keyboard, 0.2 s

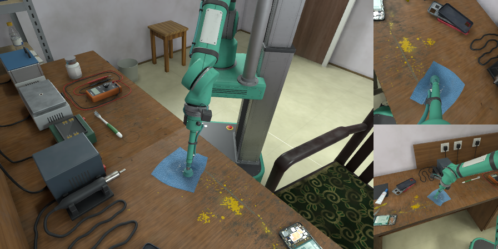R 13 615 453, -10 91 -39, -92 -24 -32, 40. Camera 609, 1 66 75, 100 -2 0

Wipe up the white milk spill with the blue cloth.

> a21 w25 i1 e2
